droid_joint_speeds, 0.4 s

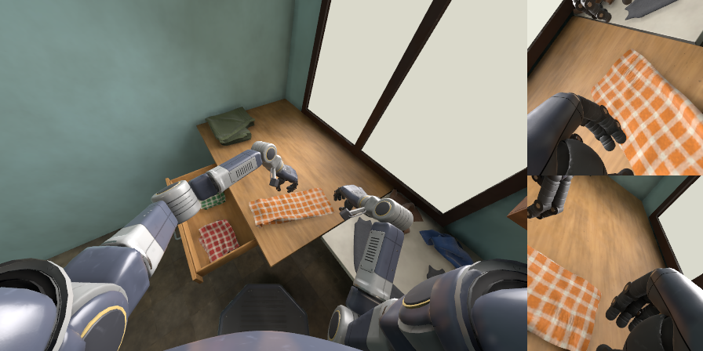R joints 61 0 -32 107 28 -71 -39, 449 -300 891, 14 2 -99, 98 16 14, 27, tips 15 26 124, 21 68 125, 4 67 125, -12 68 122, -27 69 110. L joints -1 58 -66 49 72 -62 -45, 531 -89 871, -1 12 -99, -11 99 12, 26, tips 15 -26 124, 23 -68 125, 6 -68 125, -10 -40 66, -22 -39 60. Torso joints 653. Base. Head 0 52. Camera 109 -1 1507, 61 0 -79, 0 -100 0

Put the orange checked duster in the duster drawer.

[0.00, 0.00, 0.00, 0.00, 0.00, 0.00, 0.00, 0.72, 0.000, 0.000, 0.000, 0.000, 0.000, 0.000, 0.000, 0.000, 0.000, 0.000, 0.000, 0.000, 0.000, 0.000, 0.000, -0.05, 0.06, -0.05, -0.24, 0.30, 0.39, 0.02, 0.72, 0.000, 0.000, 0.000, 0.000, 0.000, 0.000, 0.000, 0.000, 0.000, 0.000, 0.000, 0.000, 0.000, 0.000, 0.000, 0.001, 0.000, 0.000, 0.000, 0.00, 0.00]
